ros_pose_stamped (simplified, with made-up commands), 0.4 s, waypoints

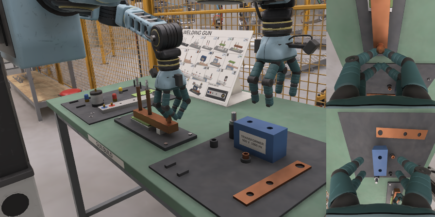R 442 -384 165, 0 0 -100, -100 -1 0, 71, tips 18 -44 131, 19 44 131, -19 44 131, -19 -44 131. L 333 -129 80, 0 0 -100, 100 0 0, 5, tips 18 10 130, 19 -11 130, -19 -4 128, -19 7 128. Base. Camera -129 -778 381, 52 79 -33, 81 -58 -9
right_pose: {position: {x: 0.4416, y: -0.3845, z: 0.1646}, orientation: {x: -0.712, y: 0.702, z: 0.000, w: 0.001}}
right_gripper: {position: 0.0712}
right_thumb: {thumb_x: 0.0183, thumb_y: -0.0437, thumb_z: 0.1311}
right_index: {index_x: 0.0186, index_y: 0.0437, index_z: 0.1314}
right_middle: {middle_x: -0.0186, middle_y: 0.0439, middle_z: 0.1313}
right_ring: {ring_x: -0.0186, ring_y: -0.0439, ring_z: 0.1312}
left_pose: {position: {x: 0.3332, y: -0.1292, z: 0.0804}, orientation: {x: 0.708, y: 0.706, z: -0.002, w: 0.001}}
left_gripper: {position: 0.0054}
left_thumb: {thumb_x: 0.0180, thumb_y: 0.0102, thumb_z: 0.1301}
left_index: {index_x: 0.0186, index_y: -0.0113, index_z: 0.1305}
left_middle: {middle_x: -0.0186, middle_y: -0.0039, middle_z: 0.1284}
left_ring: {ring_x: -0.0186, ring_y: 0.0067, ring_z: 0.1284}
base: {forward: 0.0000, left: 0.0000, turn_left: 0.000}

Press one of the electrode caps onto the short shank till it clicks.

right_pose: {position: {x: 0.4415, y: -0.3841, z: 0.1648}, orientation: {x: -0.712, y: 0.702, z: -0.001, w: 0.001}}
right_gripper: {position: 0.0717}
right_thumb: {thumb_x: 0.0184, thumb_y: -0.0439, thumb_z: 0.1311}
right_index: {index_x: 0.0186, index_y: 0.0440, index_z: 0.1314}
right_middle: {middle_x: -0.0186, middle_y: 0.0445, middle_z: 0.1309}
right_ring: {ring_x: -0.0186, ring_y: -0.0445, ring_z: 0.1311}
left_pose: {position: {x: 0.3328, y: -0.1287, z: 0.0686}, orientation: {x: 0.709, y: 0.706, z: -0.001, w: 0.000}}
left_gripper: {position: 0.0000}
left_thumb: {thumb_x: 0.0183, thumb_y: -0.0048, thumb_z: 0.1227}
left_index: {index_x: 0.0181, index_y: 0.0134, index_z: 0.1170}
left_middle: {middle_x: -0.0186, middle_y: 0.0137, middle_z: 0.1184}
left_ring: {ring_x: -0.0186, ring_y: -0.0111, ring_z: 0.1186}
base: {forward: 0.0001, left: -0.0001, turn_left: 0.000}
